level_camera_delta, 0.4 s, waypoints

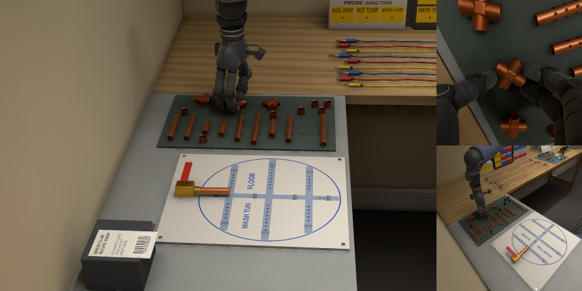R 2 885 1686, 0 100 0, -47 0 -88, 34, tips 0 -29 176, 15 28 177, -15 27 177. Base. Camera 913, -3 52 85, 100 5 0

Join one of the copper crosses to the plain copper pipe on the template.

R500501501500500500496t500502501i500497500m500498501 B500500500
